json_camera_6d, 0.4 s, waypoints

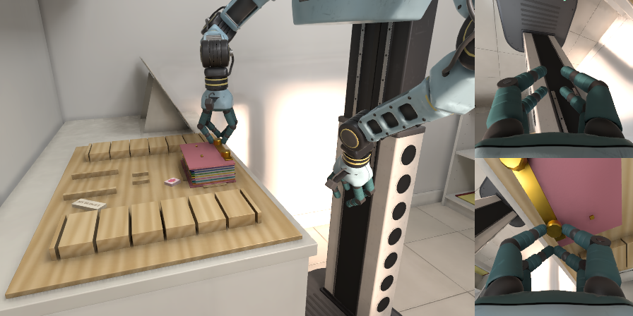R -50 -59 915, 3 91 41, -98 -5 17, 19, tips 18 -17 131, 19 18 131, -19 6 127, -19 -7 127. L 281 92 841, 13 67 73, -63 -51 58, 19, tips 19 18 131, 19 -18 131, -19 -18 131, -19 18 131. Base. Camera 1140, -2 -94 -34
{"right": {"position": [-0.050, -0.059, 0.915], "rotation": [-0.177, 0.404, -0.897, -0.984, -0.048, 0.172], "gripper": 0.019, "thumb": [0.018, -0.017, 0.131], "index": [0.019, 0.018, 0.131], "middle": [-0.019, 0.006, 0.127], "ring": [-0.019, -0.007, 0.127]}, "left": {"position": [0.281, 0.092, 0.841], "rotation": [-0.766, 0.535, -0.356, -0.630, -0.513, 0.583], "gripper": 0.019, "thumb": [0.019, 0.018, 0.131], "index": [0.019, -0.018, 0.131], "middle": [-0.019, -0.018, 0.131], "ring": [-0.019, 0.018, 0.131]}, "base": [0.000, 0.000, 0.000]}

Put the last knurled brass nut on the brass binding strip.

{"right": {"position": [-0.038, -0.056, 0.904], "rotation": [-0.948, 0.184, -0.259, -0.307, -0.323, 0.895], "gripper": 0.004, "thumb": [0.018, -0.004, 0.126], "index": [0.019, 0.000, 0.124], "middle": [-0.019, 0.000, 0.124], "ring": [-0.019, -0.001, 0.124]}, "left": {"position": [0.281, 0.092, 0.841], "rotation": [-0.766, 0.535, -0.356, -0.630, -0.513, 0.584], "gripper": 0.020, "thumb": [0.019, 0.018, 0.131], "index": [0.019, -0.018, 0.130], "middle": [-0.019, -0.018, 0.130], "ring": [-0.019, 0.018, 0.130]}, "base": [0.000, 0.000, 0.000]}
